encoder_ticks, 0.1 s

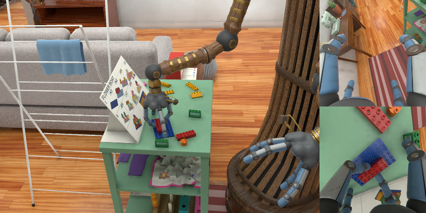R joints -1 15 1 73 6 -87 10, 648 -220 793, 3 11 -99, 98 -19 1, 27, tips 0 -23 178, 116 0 177, 0 23 178, -116 0 177. L joints 20 3 28 109 43 -90 36, 590 492 1041, 71 -27 -65, -29 -95 8, 195, tips 0 110 179, 110 0 179, 0 -110 179, -110 0 179. Torso joints 566. Base. Camera 1195 1073 1869, -33 -75 -57, -90 44 -7
2041,2220,2059,2877,2111,1061,2166,27,0,-23,178,116,0,177,0,23,178,-116,0,177,2272,2085,2367,3285,2542,1029,2458,195,0,110,179,110,0,179,0,-110,179,-110,0,179,566,0,0,2048

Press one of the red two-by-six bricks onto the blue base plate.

2041,2218,2058,2880,2111,1059,2167,28,0,-24,178,115,0,177,0,24,178,-115,0,177,2272,2085,2367,3285,2542,1028,2459,195,0,110,179,110,0,179,0,-110,179,-110,0,179,566,0,0,2048
